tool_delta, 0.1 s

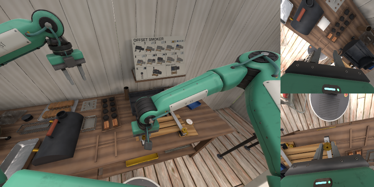R 20 466 206, -1 100 -1, -97 -1 -23, 28. L -291 239 371, 0 100 0, 72 1 69, 42. Base. Head 6 41. Camera 676, 0 66 75, 100 0 0

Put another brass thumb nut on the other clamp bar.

R499500502500500500472 L501500500 B500500500 E500500
